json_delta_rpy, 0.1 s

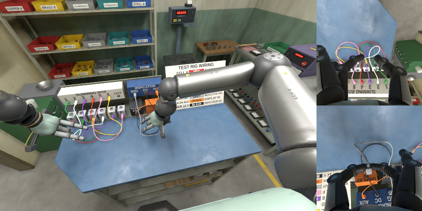R 514 -85 963, 33 9 -94, -3 100 9, 8, tips 0 -16 128, 23 77 145, 0 11 130, -23 77 145. L 491 337 1037, 21 -4 -98, 17 98 0, 24, tips 0 22 144, 23 -101 131, 0 -20 147, -23 -102 129. Base. Camera 134 -21 1517, 68 -13 -73, -19 -98 0

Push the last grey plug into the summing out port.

{"right": {"position": {"x": -0.1, "y": 0.9, "z": 0.1}, "grip": 0.00}, "left": {"position": {"x": -0.1, "y": 0.9, "z": -0.2}}, "base": {"forward": -0.3, "left": 18.2, "turn_left": 0.0}}
